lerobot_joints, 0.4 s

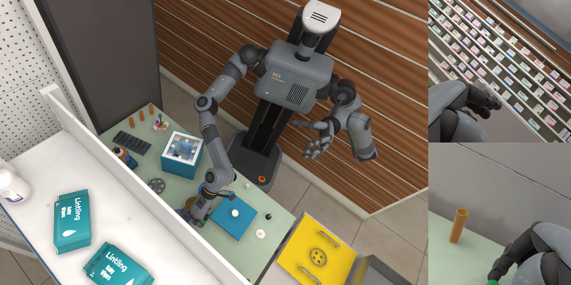R joints 52 29 -56 70 26 -61 80, 741 -107 44, 9 20 -98, 93 -37 1, 3, tips 16 31 124, 24 58 125, 6 44 74, -13 40 65. L joints 18 47 9 143 -142 52 -71, 485 82 474, 49 -87 -1, -85 -48 -21, 96, tips 17 13 122, 29 -106 123, 6 -107 125, -18 -107 121. Torso joints 540. Camera 1035 -56 1049, -56 -14 -82, -40 91 12
{"right_j1.pos": 51.7, "right_j2.pos": 29.3, "right_j3.pos": -55.8, "right_j4.pos": 70.4, "right_j5.pos": 25.5, "right_j6.pos": -61.1, "right_j7.pos": 80.1, "right_grip.pos": 3, "right_thumb_x.pos": 16.2, "right_thumb_y.pos": 31.2, "right_thumb_z.pos": 123.7, "right_index_x.pos": 24.4, "right_index_y.pos": 57.7, "right_index_z.pos": 125.1, "right_middle_x.pos": 5.6, "right_middle_y.pos": 44.1, "right_middle_z.pos": 73.6, "right_ring_x.pos": -13.1, "right_ring_y.pos": 40.2, "right_ring_z.pos": 65.4, "left_j1.pos": 18.3, "left_j2.pos": 47.0, "left_j3.pos": 9.1, "left_j4.pos": 142.9, "left_j5.pos": -141.9, "left_j6.pos": 51.6, "left_j7.pos": -71.4, "left_grip.pos": 100, "left_thumb_x.pos": 16.9, "left_thumb_y.pos": 12.6, "left_thumb_z.pos": 122.0, "left_index_x.pos": 29.1, "left_index_y.pos": -106.0, "left_index_z.pos": 123.5, "left_middle_x.pos": 5.6, "left_middle_y.pos": -106.9, "left_middle_z.pos": 124.6, "left_ring_x.pos": -18.0, "left_ring_y.pos": -107.0, "left_ring_z.pos": 121.0, "t1.pos": 539.8}

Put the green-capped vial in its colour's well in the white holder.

{"right_j1.pos": 51.7, "right_j2.pos": 30.8, "right_j3.pos": -54.5, "right_j4.pos": 73.4, "right_j5.pos": 25.6, "right_j6.pos": -63.4, "right_j7.pos": 80.4, "right_grip.pos": 0, "right_thumb_x.pos": 17.1, "right_thumb_y.pos": 40.0, "right_thumb_z.pos": 121.9, "right_index_x.pos": 23.5, "right_index_y.pos": 49.8, "right_index_z.pos": 123.2, "right_middle_x.pos": 5.6, "right_middle_y.pos": 44.1, "right_middle_z.pos": 69.1, "right_ring_x.pos": -13.2, "right_ring_y.pos": 40.2, "right_ring_z.pos": 61.0, "left_j1.pos": 18.3, "left_j2.pos": 47.0, "left_j3.pos": 9.1, "left_j4.pos": 142.9, "left_j5.pos": -141.9, "left_j6.pos": 51.7, "left_j7.pos": -71.4, "left_grip.pos": 100, "left_thumb_x.pos": 16.8, "left_thumb_y.pos": 12.6, "left_thumb_z.pos": 122.0, "left_index_x.pos": 29.1, "left_index_y.pos": -105.9, "left_index_z.pos": 123.5, "left_middle_x.pos": 5.6, "left_middle_y.pos": -106.9, "left_middle_z.pos": 124.6, "left_ring_x.pos": -18.0, "left_ring_y.pos": -107.0, "left_ring_z.pos": 121.0, "t1.pos": 539.9}
